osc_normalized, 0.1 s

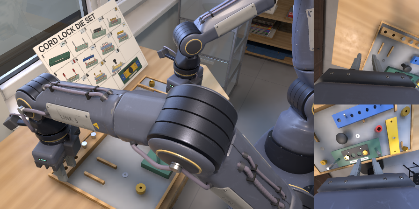R 391 -57 141, 1 0 -100, -21 -98 0, 33. L 530 293 161, 0 0 -100, 24 -97 0, 32. Base. Camera 147 561 740, 35 -65 -67, -88 -47 0

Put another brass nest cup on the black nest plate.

[-0.028, -0.130, 0.003, -0.005, 0.009, 0.219, 0.37, 0.000, 0.000, 0.000, 0.000, 0.000, 0.000, 0.42, 0.000, 0.000, 0.000]
